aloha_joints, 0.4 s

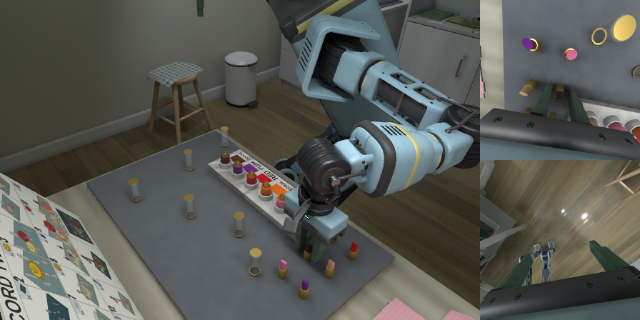R joints 8 125 39 110 123 -88 38, 438 -344 246, 0 0 -100, 0 -100 0, 110. L joints -47 57 81 111 85 -93 23, 216 638 37, 0 -1 -100, 57 -82 1, 31. Torso joints 336. Base. Camera 384 1123 614, -5 -81 -59, -100 6 0
[-0.820, 0.989, 1.420, 1.938, 1.484, -1.623, 0.403, 0.29, 0.142, 2.179, 0.679, 1.917, 2.148, -1.542, 0.664, 1.00, 0.336, 0.000, 0.000, 0.000]

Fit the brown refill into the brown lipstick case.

[-0.826, 0.989, 1.411, 1.937, 1.482, -1.609, 0.403, 0.00, 0.141, 2.179, 0.678, 1.918, 2.147, -1.540, 0.665, 1.00, 0.336, 0.000, 0.000, 0.000]
